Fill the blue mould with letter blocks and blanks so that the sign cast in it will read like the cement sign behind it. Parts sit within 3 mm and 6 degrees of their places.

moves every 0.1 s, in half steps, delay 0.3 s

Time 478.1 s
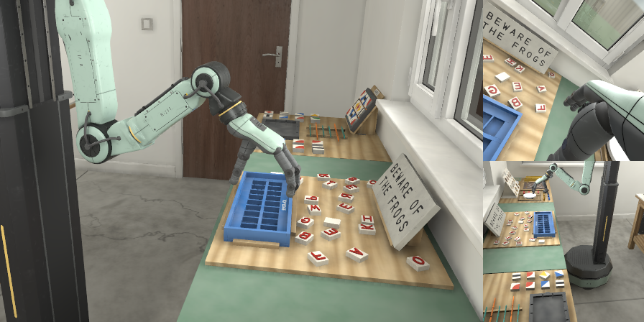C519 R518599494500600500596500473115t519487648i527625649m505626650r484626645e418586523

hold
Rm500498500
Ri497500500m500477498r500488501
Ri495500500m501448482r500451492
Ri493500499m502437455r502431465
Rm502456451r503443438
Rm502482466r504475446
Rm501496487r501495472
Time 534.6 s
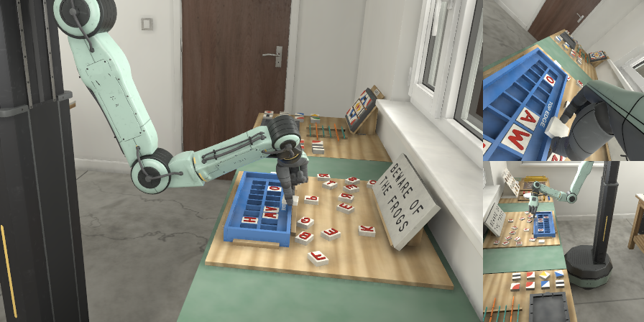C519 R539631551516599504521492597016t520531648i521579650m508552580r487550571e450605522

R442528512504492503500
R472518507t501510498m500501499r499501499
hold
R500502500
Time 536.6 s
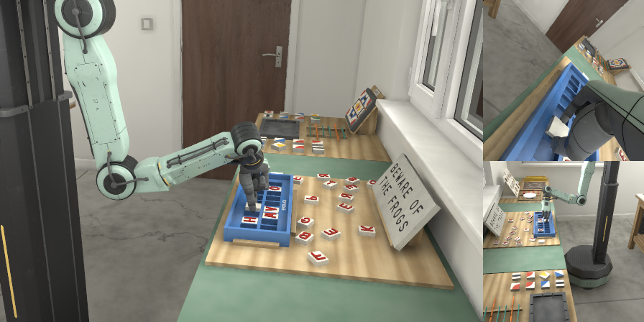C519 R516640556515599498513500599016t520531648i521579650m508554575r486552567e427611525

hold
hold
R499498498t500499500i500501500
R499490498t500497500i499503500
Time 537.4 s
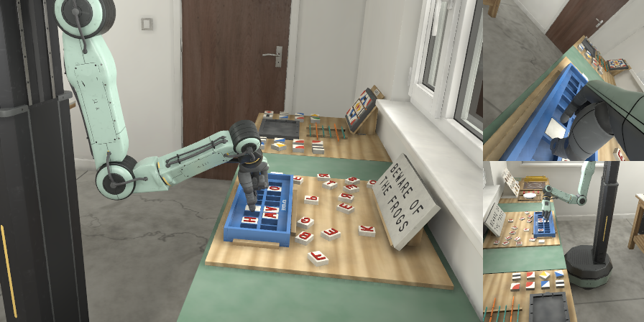C519 R515639556516599498513500599022t520527649i520583650m508554575r486551567e427611525

R550480423503538505500m500500506r500499506
R561490405503546507500r500499505
R565496399503548507500
R564500397503548507500r500499501
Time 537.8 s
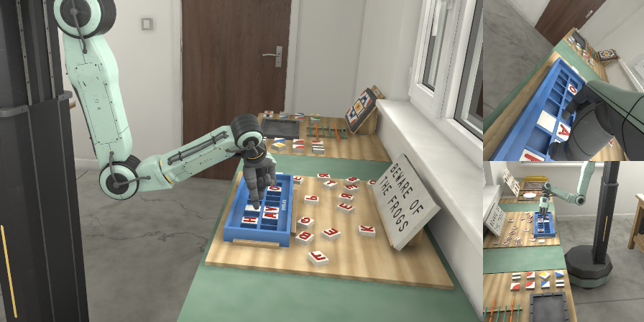C519 R521634549514599497528499596032t520521649i520591650m508552587r487550576e430610524

R566500396504550505500
R566502396504550503500
R567504398504548503500m500500501
R565514399504548503500
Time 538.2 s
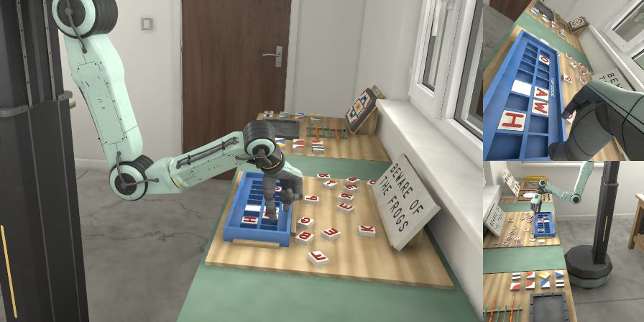C519 R534633526506600497561499580032t520520649i520592650m508552589r486548579e438608519

R560524403505546502500
R546530425504536500500
R531528452502524499500
R514516478
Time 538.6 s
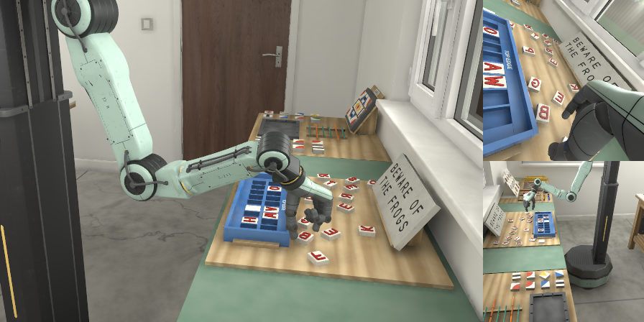C519 R549635503502600500585498552032t520520649i520592650m508552590r486548579e447605513

hold
hold
hold
hold
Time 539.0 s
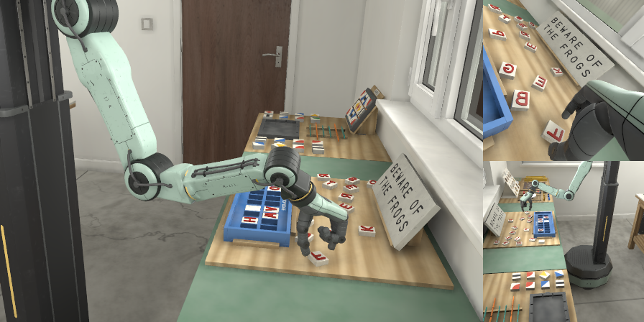C519 R554639494502600502592498539032t520520649i520592650m508552590r486548579e450603509

hold
R501520502t500503500i500496500
R501536502t500507500i500493500
R500526500500502500500t499510500i500490500
R500508500t500511500i501489500
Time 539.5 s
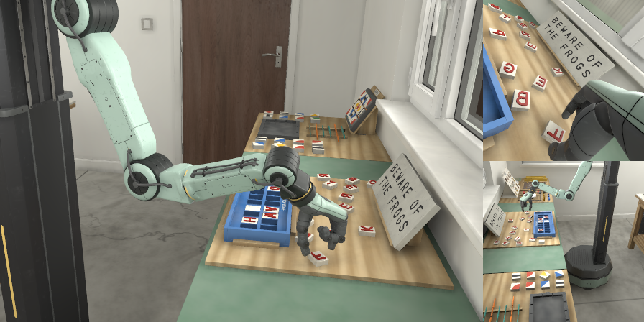C519 R554640494502600501592497539032t520520649i520592650m508552590r486548579e450603509

Rt500509500i501494500
Rt500498500i500498500
Rt500501499i500495498m500500499
R500496500t501505498i501491497m500500497r500500497
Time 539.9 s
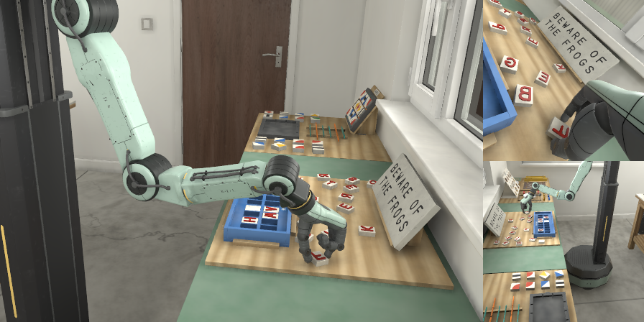C519 R554645495502600501592498538018t519530649i520582650m508552590r486548579e449604510

R496480506499496498500t501510498i501490498m500500496r500500496
R490462520499490498500m500500496
R475452550499480498500t501511498m500500496r500500497
R458450575499468498500m500500496r500500497
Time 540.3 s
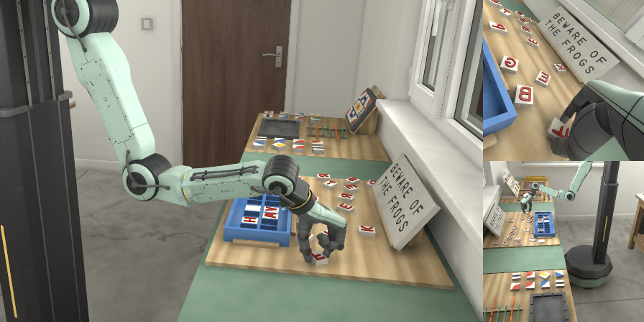C519 R554644495502600501592498538017t519529648i521579649m508552588r486548579e449604510

R450460590499462498500t501510498m500500496r500500497
R449472597500458496500m500500496r500501497
R446486601503456496500m500500496r500501497
R446496601503456496500
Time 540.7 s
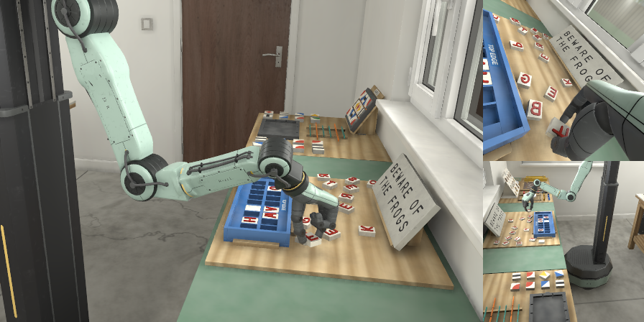C519 R549635505504600501585496552016t520531648i520579650m508552583r486548574e447605513

R446502601503458496500m500501497r500501497
R446502601504458498500
R448502600504456498500
R448504600503456496500m500501499r500502499
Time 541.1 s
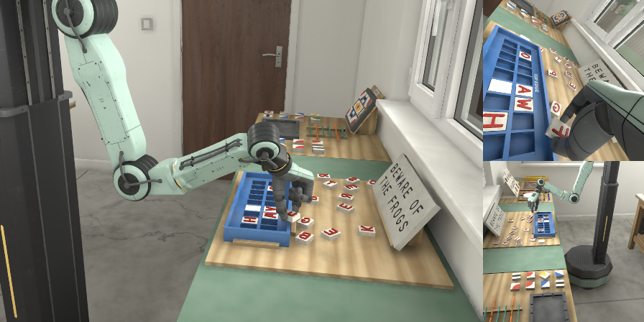C519 R537631527508600502564493576016t520531648i520579650m508552578r486549570e440608518

R447514598505458496500
R449524593505460497500
R461528572504468500500
R476526547503478501500
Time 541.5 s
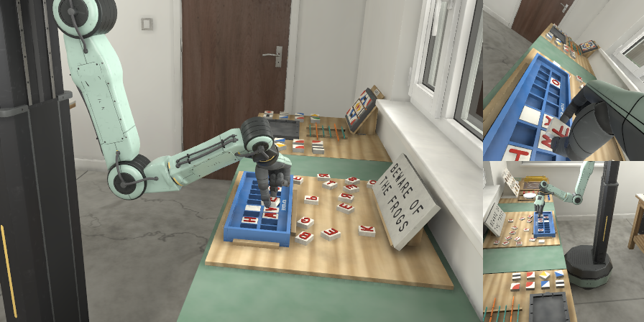C519 R526631549509599506537491593016t520531648i520579650m508554576r486551568e435609523

R489518523
hold
R498500501
R500500500502500499500
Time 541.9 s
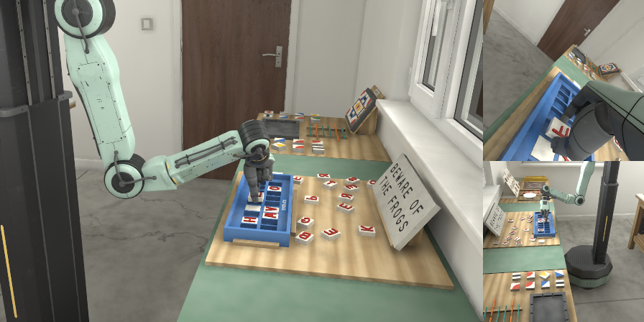C519 R517636565509599510513489599017t520531648i520579650m508554576r486552567e432610525

R500500500
hold
R500500500
R501506502498500501500
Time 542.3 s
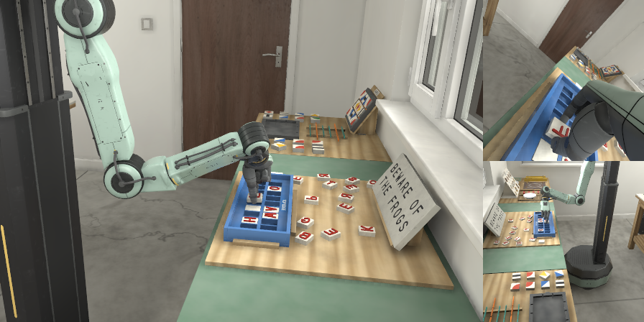C519 R517637566509599511512488599017t520531648i520579650m508554576r486552567e432610526

R499512503498502501500
R497510499
R494506496498500501500
R499502498490500507500
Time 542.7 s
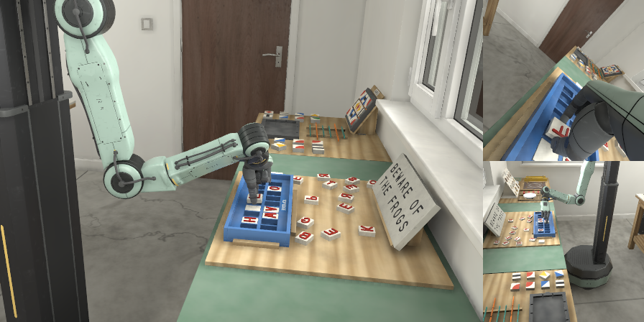C519 R517638566509599510512489599017t520531648i520579650m508554576r486552567e432610526

R504504505484500514500
R504504505490500511500t501508498i502489497
hold
hold
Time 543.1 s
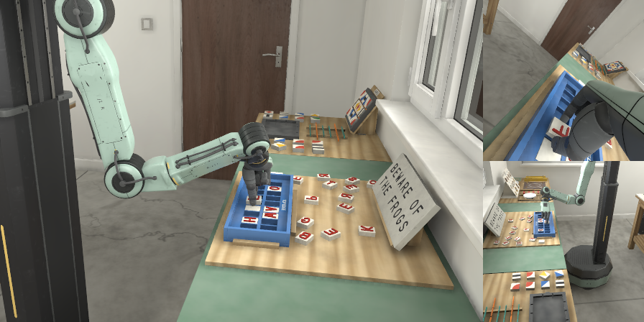C519 R516639566505600505513494599016t519532648i520580650m508554576r486552567e432610526

hold
hold
hold
R500500500498500501500t500505499i500495499
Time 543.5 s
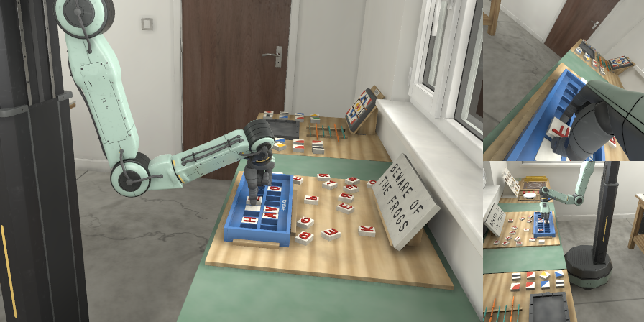C519 R517640566502600502514497599017t519531648i521579650m508554576r486552567e435609527

Rt500501500i500501500
R503500501498500501500t500499500
hold
Rt500499500i500500499
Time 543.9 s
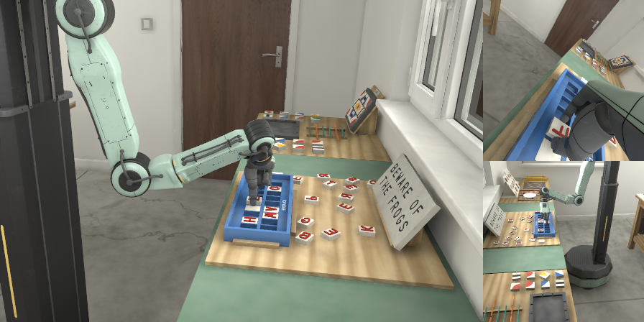C519 R517640566501600502514498599017t519531648i520580650m508554576r486552567e435609527

R500498500t500499500i500501500
R500490500t500495500i499505500m500500501r500500501
R501482497t500491500i499510500m500499506r500498505
R507472492500502500500t500489500i499511500m500499507r500499506
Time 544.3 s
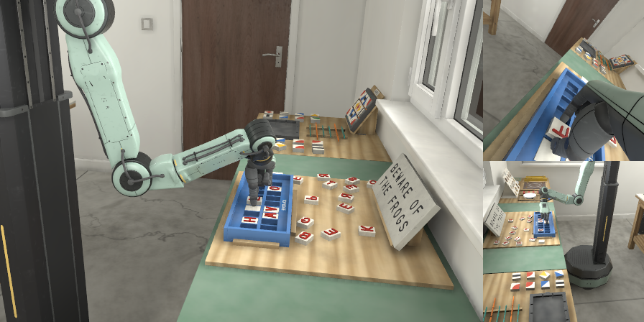C519 R517640566501600501514499599019t519529648i520581650m508554576r486552567e436609527

R521462483500506500500t500490500i500510500m500500507r500499506
R551458458501514502500t500494500i500506500m500500507r500499506
R574460432501522502500t500498500m500499506r500498505
R584470416500526500500m500499504r500498504
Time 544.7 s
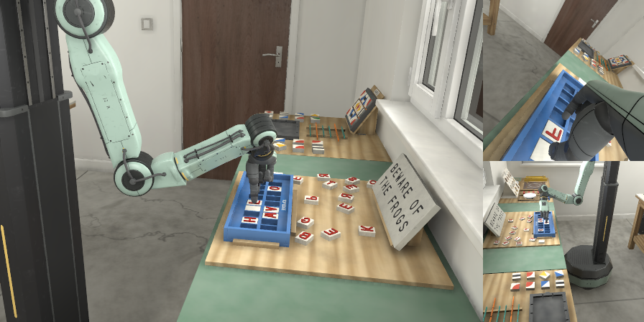C519 R518635565501600501515499599034t519519648i519592650m508553582r486551573e437609527

R583486410500526500500r500499502
R571502407500524500500m500500501
R560518403499526498500
R547536403499526498500
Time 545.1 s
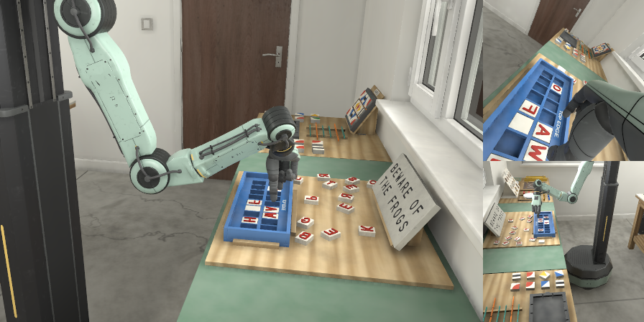C519 R534627550500600502531498595039t519516648i519596650m508552589r486548579e449605523

R536548408499524498500
R521550428499518498500
R511540453499512498500
R505524478
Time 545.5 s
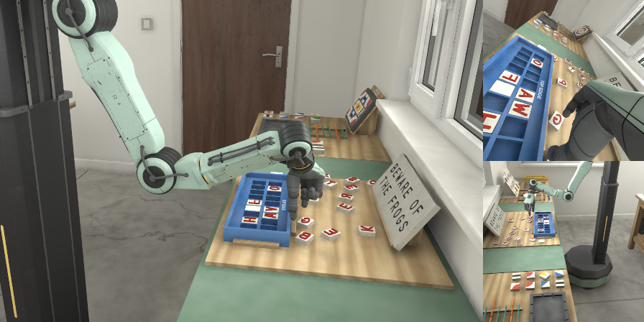C519 R547633528500600503549498587039t519516648i519596650m508552589r486548579e456602516

R502508495497502499500
hold
hold
R499520503t500502500i500498500
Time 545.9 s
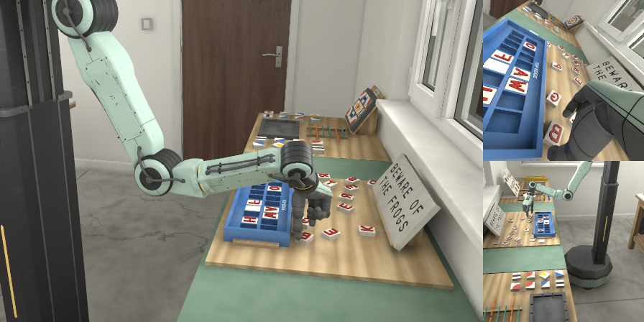C519 R549640519501600503555497583039t519516648i519596650m508552589r486548579e456602513

R499536503t500505500i500495500
R499526503t500509500i500492500
R500508500t500510500i500490500
Rt500510500i500494500
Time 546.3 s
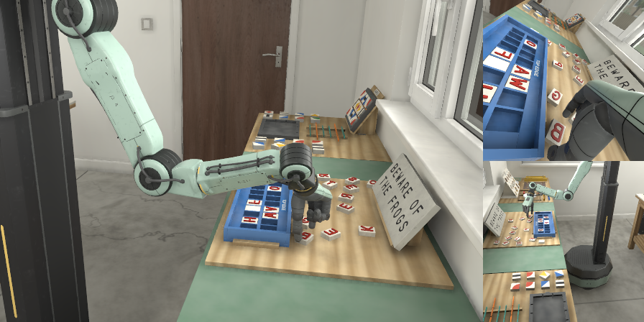C519 R549643520501600502556498583038t519517648i519595650m508552589r486548579e455602513

R500500500t500501500i500497500m500500499
Rt501504499i501493499m500500497r500501497
R500496500t501507499i501490498m500500496r500500496
R503480501500506500500m500500496
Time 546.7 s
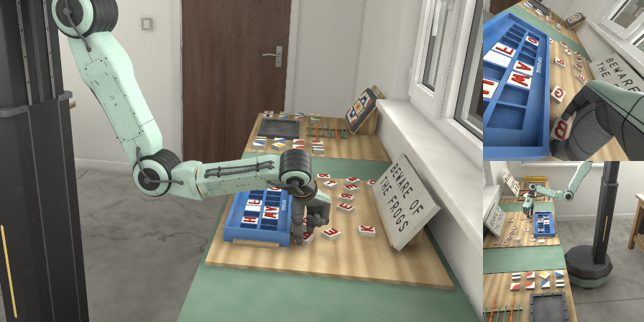C519 R549645520501600502556498583024t519526649i519587650m508552589r486548579e454602513

R505462502501514497500t500510498i501490498m500500496r500500497
R512452506500532496500m500500496r500500497
R512450507499552494500t501511498m500500496r500500497
R496460511497564495500m500500496r500501497
